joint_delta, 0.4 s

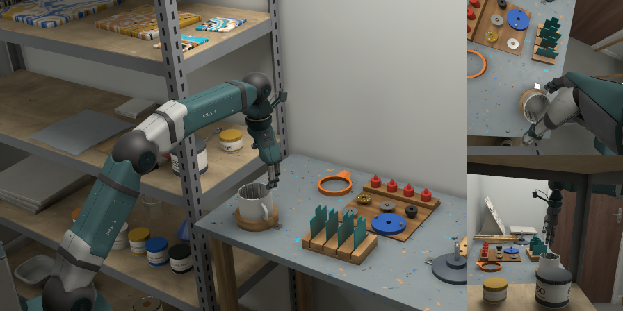R joints -13 34 56 89 107, 640 160 171, 5 60 -80, -6 -80 -60, 96, tips 15 -12 123, 24 105 124, 6 106 125. Torso joints 478. Base. Camera -123 -1326 1074, 37 81 -46, 88 -46 -10

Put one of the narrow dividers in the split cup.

R532526451503270500i500500500m500500500
